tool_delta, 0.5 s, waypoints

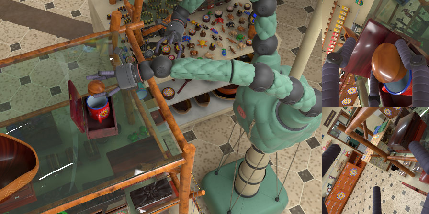R 24 1332 1224, -27 7 -96, -90 33 28, 102. L -238 1112 871, -96 24 -12, 2 49 87, 67. Camera 2811, 0 82 57, 100 0 0

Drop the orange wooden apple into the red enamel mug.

R500500499500500500501 L484480506504500499488
